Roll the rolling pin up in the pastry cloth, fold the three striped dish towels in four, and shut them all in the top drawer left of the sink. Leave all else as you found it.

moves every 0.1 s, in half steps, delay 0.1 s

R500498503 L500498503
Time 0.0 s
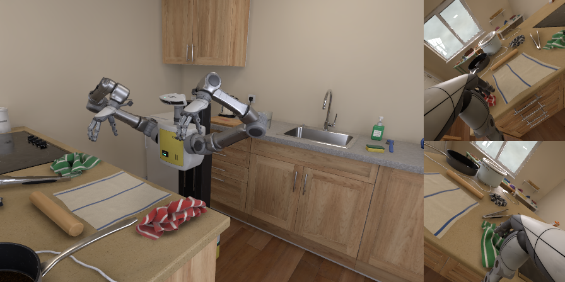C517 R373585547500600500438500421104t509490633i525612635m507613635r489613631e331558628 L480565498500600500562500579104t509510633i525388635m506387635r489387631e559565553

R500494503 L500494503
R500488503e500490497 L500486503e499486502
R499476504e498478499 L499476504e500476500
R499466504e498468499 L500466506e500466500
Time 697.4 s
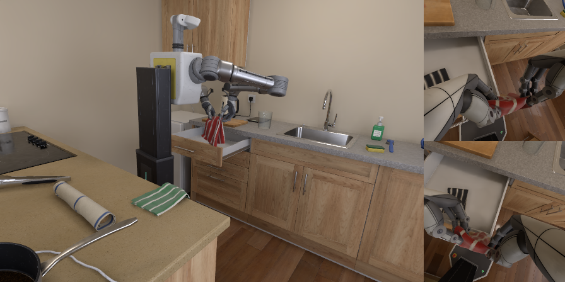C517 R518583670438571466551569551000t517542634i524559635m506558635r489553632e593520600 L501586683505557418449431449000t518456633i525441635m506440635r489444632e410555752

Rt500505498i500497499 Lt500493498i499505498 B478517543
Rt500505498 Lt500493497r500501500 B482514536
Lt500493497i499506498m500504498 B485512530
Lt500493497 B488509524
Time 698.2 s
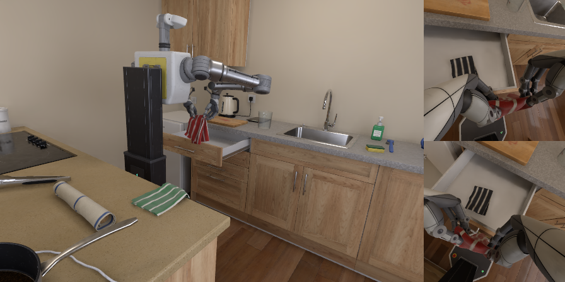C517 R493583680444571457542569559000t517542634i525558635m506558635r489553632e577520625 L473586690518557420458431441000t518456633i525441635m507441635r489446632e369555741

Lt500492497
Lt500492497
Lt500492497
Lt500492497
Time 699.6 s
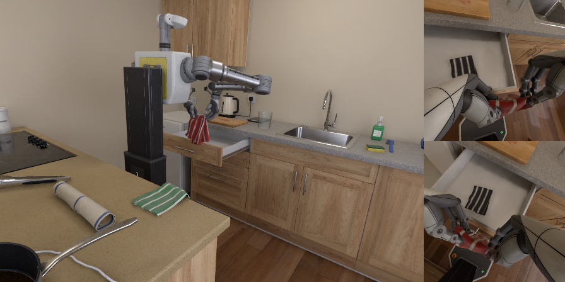C517 R494584679444571457542569559000t517542634i525558635m506558635r489553632e577520625 L474587689518557420458431441000t518456633i525441635m507441635r489446632e369556740

R509536487500504500500 L512534489502504501500t500492498
R508534488500504500500 L511532491502504501500t500492498
R507530492500504500500 L507530495502504501500t500492497
R504528495 L504526498500504500500t500492497r500501500
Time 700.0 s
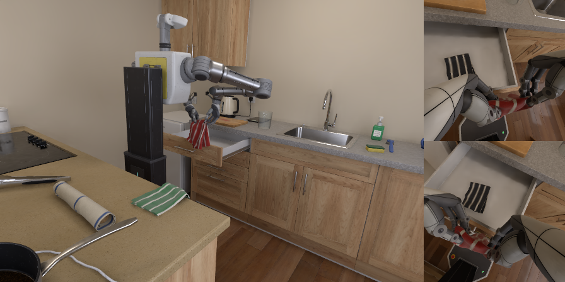C517 R495592677443570458543570557000t517542634i525558635m506558635r489553632e576525621 L476595688515557419457430443000t518456633i525441635m507440635r489446632e372560738

R503526497500502500500 L503524500t500492497
R503524503 L505524504t500492497
R508522509 L509522511t500492497
R514520517 L514520517t500492497
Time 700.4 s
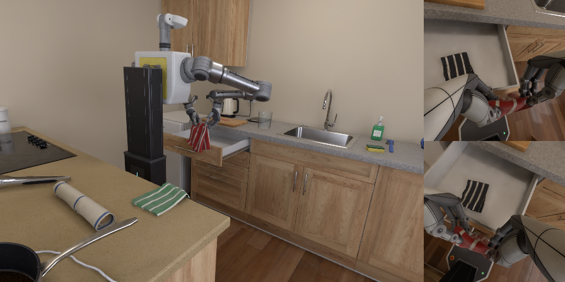C517 R497598677442570459544570556000t517542634i525558635m506558635r489553632e576529619 L478600689514557419456430443000t518456633i525441635m507440635r489446632e372562737

R517520523 L517520523t500492497
R520518525 L519520527t500492497
R520518525 L519518527t500492497
R520518528 L519518527t500492497
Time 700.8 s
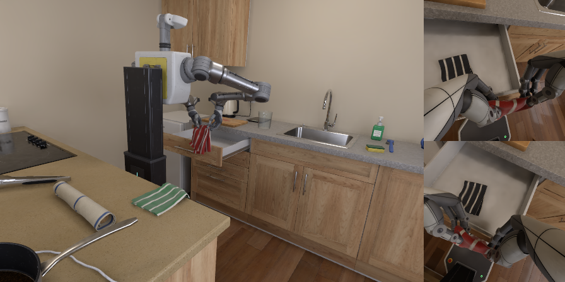C517 R501602683442570458544570556000t517542634i525558635m506558635r489553632e575530620 L482605694514557419456430444000t518456633i525441635m507441635r489446632e375562737

R519518527 L519518527503500500500t500492497
R519518524 L519518524t500492497
R519520521 L517520520t500492497
R517520520 L516520519500500500500t500492497
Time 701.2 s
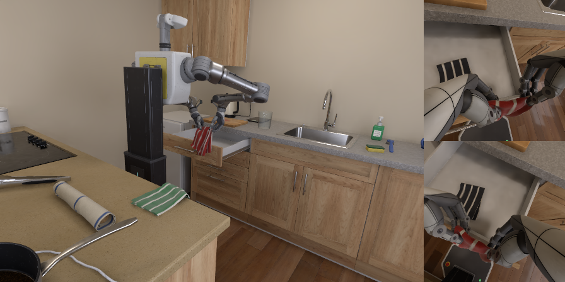C517 R505606689442570458544570556000t517542634i525558635m506558635r489553632e574532623 L486609700513558419456430443000t518456633i525441635m507441635r489446632e378562738

R514520520 L514520520t500492497
R514520520 L516520522t500492497
R516520519 L514520520t500492497
R516522519e494504513 L514520520t500492497
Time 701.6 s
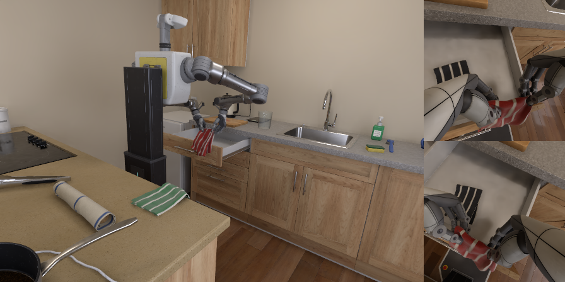C517 R509611693442570458544570556000t517542634i525558635m506558635r489553632e572534625 L490614704513557419456430444000t518456633i525441635m507441635r489446632e381563738

R516522519 L514520520t500492498
R516520522t501507498 L514522520t500492498
R516520522t501506498 L514522520t500492497
R514520520 L516522522t500492497
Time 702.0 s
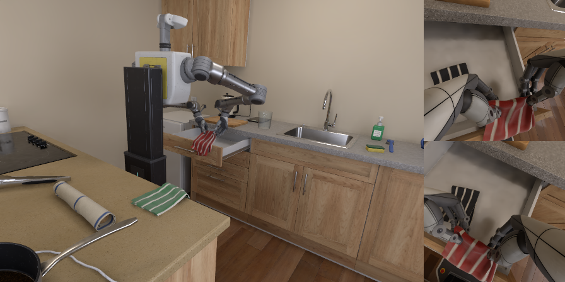C517 R512616698442570458544570556000t517542634i525558635m506558635r489553632e571535627 L493619709513557419456430444000t518456633i525441635m507441635r489446632e385563738

R516520519 L516520522t500492497
R512516513 L509516513t500492497
L505506504t500492497
Lt500492497
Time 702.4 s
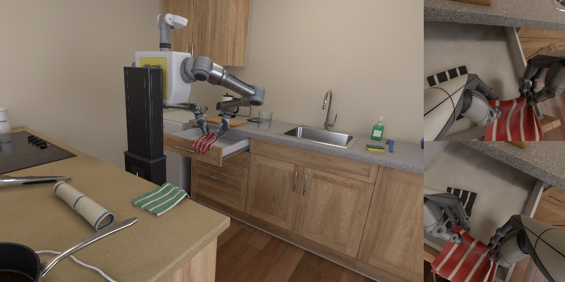C517 R516620702442570458544570556000t517542634i525558635m506558635r489553632e569537630 L497623713513557419456430444000t518456633i525441635m507441635r489446632e389564737

Lt500492497
Lt500492497
R498498499 Lt500492497
Lt500492497
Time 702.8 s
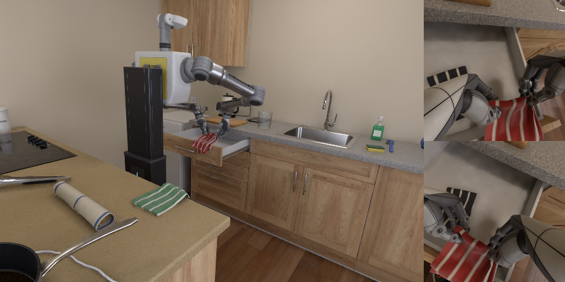C517 R516620701442570459544570557000t517542634i525558635m506558635r489553632e569537630 L497623713513557419456430443000t518456633i525441635m507441635r489446632e389564737

R499498502 L497500500t500492497
Lt500492497
R497498500 Lt500492497
L498498499t500492498
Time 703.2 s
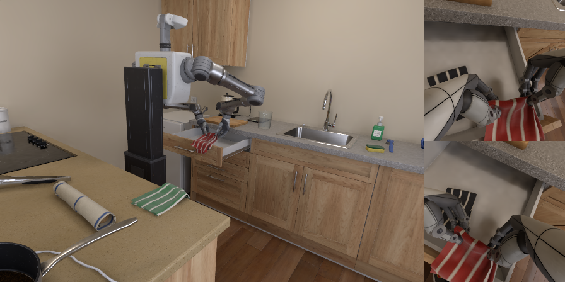C517 R515620702442570459544570556000t517542634i525558635m506558635r489553632e569537630 L496623713513557419456430443000t518456633i525441635m507441635r489446632e389564737

Lt500492497
Lt500492497
Lt500492497
Lt500492497
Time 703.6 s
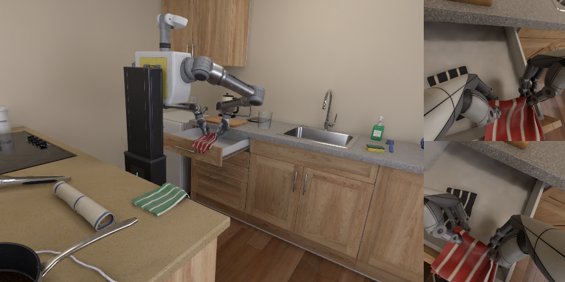C517 R515620702442570459544570557000t517542634i525558635m506558635r489553632e569537630 L496623713513557419456430443000t518456633i525441635m507441635r489446632e389564737

Lt500492497
Lt500492497
Lt500492497
Lt500492497
Lt500492497
R502504501 L502504501t500492497
R506512505 L505512507t500492498
R509520511 L508518512t500492498
R509522513 L511520515t500492497
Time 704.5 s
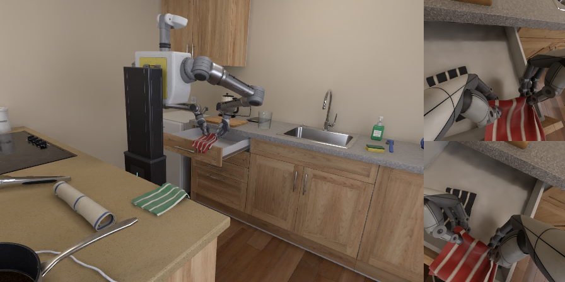C517 R516622703442570459544570556000t517542634i525558635m506558635r489553632e568538631 L497625714513557419456430443000t518456633i525441635m507441635r489446632e390564737

R509520513 L511520515t500492497
R511518512 L509518513t500492497
R509518513 L509518513503500500500t500492497e524496502
R509520513 L511518515t500492497
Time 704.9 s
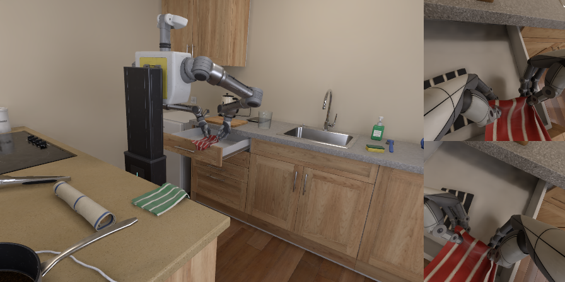C517 R519626706442570458544570556000t517542634i525558635m506558635r489553632e566540633 L500629717513557419456430444000t518456633i525441635m507441635r489446632e393565736

R511520512 L511516515502500501500t500492497
R511518512 L512516513t500492497
R511516515 L511516515t500492497
R511516515 L511516515t500492497
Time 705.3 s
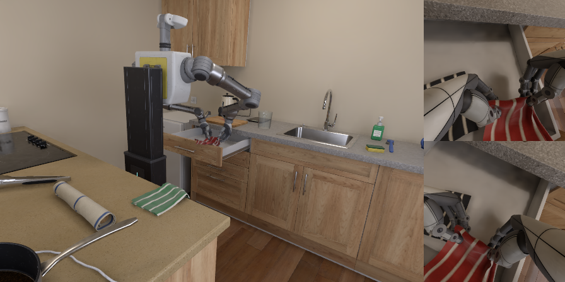C517 R521631709442570458544570556000t517542634i525558635m506558635r489553632e564542636 L502633720512558419456430443000t518456633i525441635m507441635r489446632e397564736

R511518515 L511516515501502498500t500492497
R509518513 L511516515503502500500t500492497
R511516515504502498500 L513516516t500492497
R511516515 L513514516503500500500t500492497
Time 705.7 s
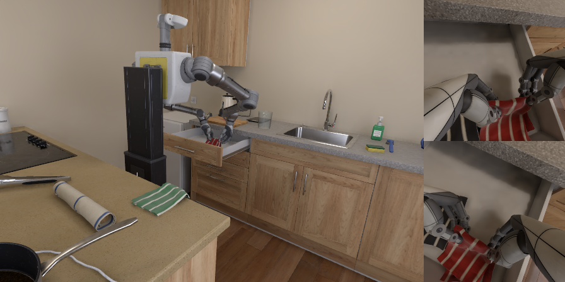C517 R524635712442570458544570556000t517542634i525558635m506558635r489553632e561544639 L505637724512558420455431443000t518456633i525441635m507441635r489446632e402565735

R512516513503500497500 L513514516503502500500t500492497
R511514515 L513514516503502500500t500492497
R511514518 L513514516504500501500t500492497
R513514516503500497500 L513512516506500500500t500492497
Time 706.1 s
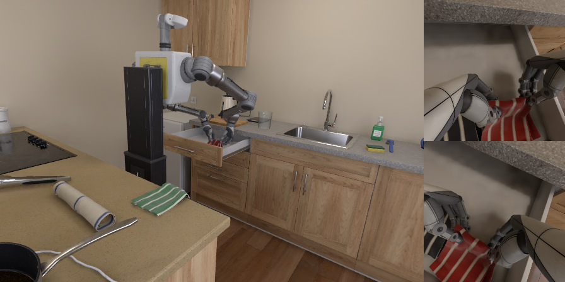C517 R527639716442571460545569557000t517542634i525558635m506558635r489553632e558546641 L508641728510559420455431443000t518456633i525441635m507441635r489446632e408565734

R511514515 L514512517t500492498
R511514515e480502523 L514512517t500492498
R513512516504500498500 L514510517503502500500t500492497
R514510517 L514510517506502500500t500492497
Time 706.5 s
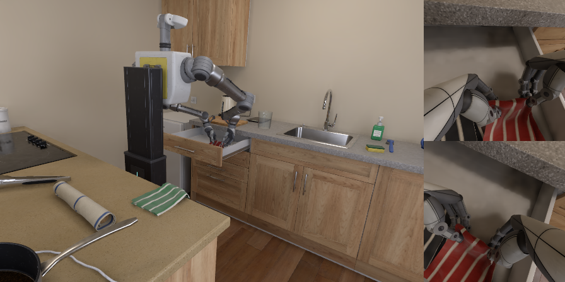C517 R529643720443572460545568558000t517542634i525558635m506558635r489553632e555547645 L511644732510561421454433442000t518456633i525441635m507441635r489446632e413564733

R514510515503500497500 L514508517t500492497
R513508516503500497500 L514508517504500498500t500492497
R513508519503500497500 L513508519504500498500t500492497
R514508520504500495500 L514506520504500498500t500492497
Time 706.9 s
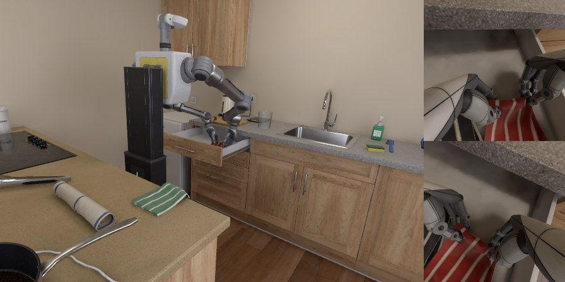C517 R533645724444573462546566559000t517542634i525558635m506558635r489553632e552548648 L515647736510563423453434441000t518456633i525441635m507441635r489446632e419563732

R513508519 L514504520504500498500t500492497
R514506517504500498500 L516506519504500498500t500492497
R509504513504500498500 L509504513504500498500t500492497
R505500504 L505498504t500492497
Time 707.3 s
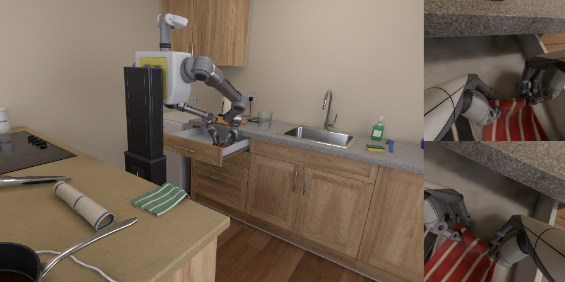C517 R536648729445575463547564561000t517542634i525558635m506558635r489553632e547550652 L518649741510564424452436440000t518456633i525441635m507441635r489446632e427562729

Lt500492497
Lt500492497
L497498497t500492498
Lt500492498
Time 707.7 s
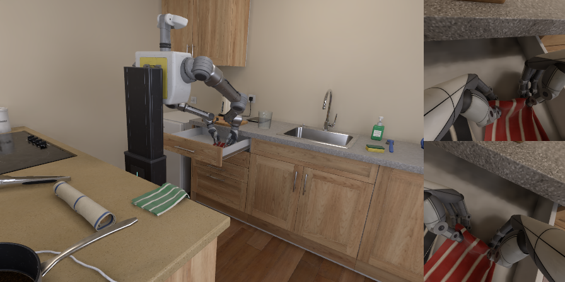C517 R537648729446576464547563561000t517542634i525558635m506558635r489553632e547550653 L519649742511565425452437439000t518456633i525441635m507441635r489446632e428562729

Lt500492497
Lt500492497
Lt500492497
R498496496 L495494496t500492497
Lt500492497
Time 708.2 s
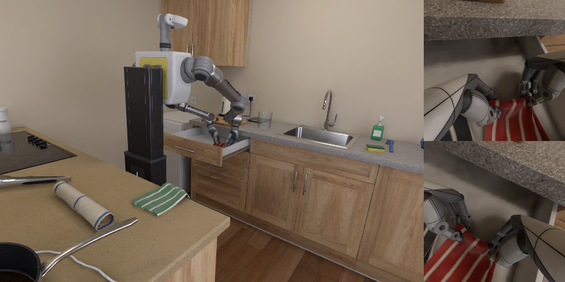C517 R537648729446576464547563561000t517542634i525558635m506558635r489553632e546550653 L519649742511565425452437439000t518455633i525441635m507441635r489446632e428562729

Lt500492497
R497496497 Lt500492497
Lt500492497
Lt500492497
Lt500492497
Lt500492497
Lt500492497
Lt500492497
Lt500492497
R498496499503500497500t500502499i499501500m500501500r500503500 L498494499504500498500t500496498i499503499m500501499r500496500
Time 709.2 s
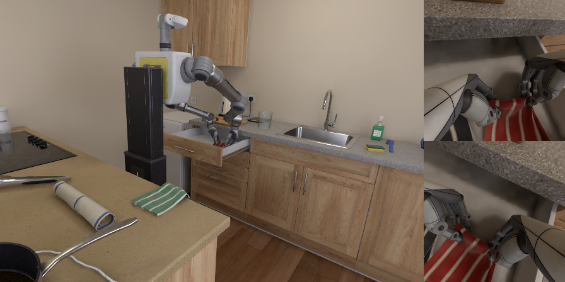C517 R537648729446576464547563561000t517542634i525558635m506558635r489553632e547550652 L519649742511565425452437439000t518456633i525441635m507441635r489446632e428562729

R500494500504500495500t498492500i500510500m500510500r500512501 L502490501505500497500t498508500i500493500m500492500r500492500
R501494498505500497500t497483500i500517500m500514500r500523500 L502490501504500495500t497518501i500483500m500485500r500480500
Rt497482500i500517500m500515500r500519500 Lt497520501i500482500m500485500
Rm500511500r500509499 Lm500489501r500490499
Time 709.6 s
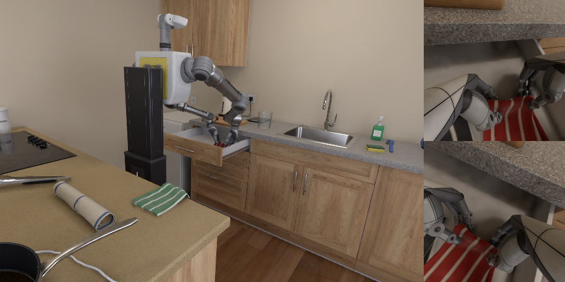C517 R537647730447578466549560563024t515531634i525571635m506569635r489570632e548549651 L520648743512567427451440437022t516468634i525430635m507430635r489432632e426562730

Rr500506499 Lm500495500r500492500
hold
Rr500503500 Lr500496500
hold
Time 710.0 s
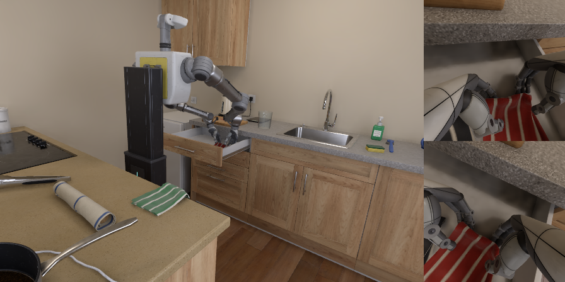C517 R537647730447578466549560563039t514523634i525578635m507578635r489579631e549550651 L520648743512567426451440437038t514477634i525422635m507422635r489421631e426562730

R498496499
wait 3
R503498503504500495500 L500496506505500497500
R508498509509500492500 L504496514511500494500
R508498512511502491500 L504496517512500492500
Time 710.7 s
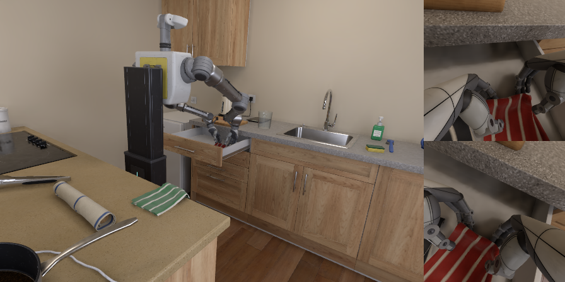C517 R538647731449580468550558564039t514523634i525578635m507578635r489579631e549549651 L520648744513568428450442436039t514477634i525422635m507422635r489421631e426562730

R506496508511500491500 L504496514509500492500
R503496505512500492500 L504496511511500491500
R503496503512500492500 L502494507511498491500
R502490501509500492500e509496492 L500488503512498492500e485500508
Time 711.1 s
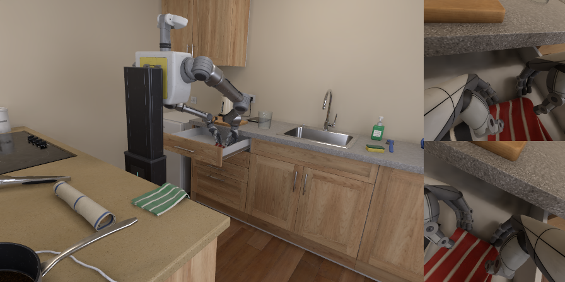C517 R540647733454585475554549569039t514523634i525578635m507578635r489579631e550550649 L522648747517573434446451432039t514477634i525422635m507422635r489421631e424563730

R498482499509500492500e515490489 L500480500511500491500
R498470499512500492500 L498468499511500491500
R498462496511500494500 L495462496509500492500
R497458495 L495460493
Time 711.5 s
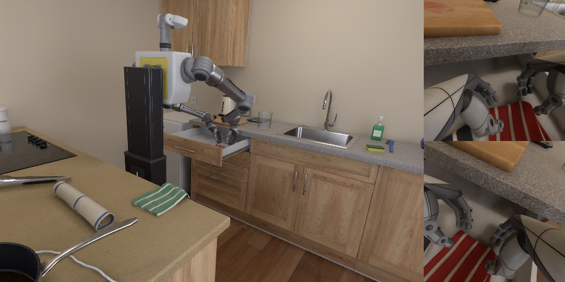C517 R541643734460590481556540572039t514523634i525578635m507578635r489579631e555548645 L522643748522577440444460428039t514477634i525422635m507422635r489421631e417563733

R494460492503500500500 L494462492501500498500
R489462488 L489462488
R484462481499500502500 L486460480
R478458473 L480458472497500500500
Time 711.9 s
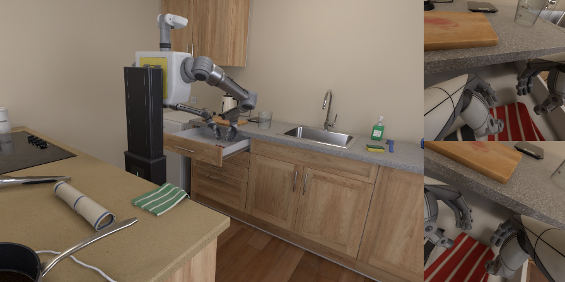C517 R539635732461590483557538573039t514523634i525578635m507578635r489579631e560545640 L521635746523578442444462427039t514477634i525422635m507422635r489421631e411563735

R476456466496500502500e523476483 L475456465
R470456461e523474483 L470456461496500502500
R467458461 L470458461
R480474475 L480474475
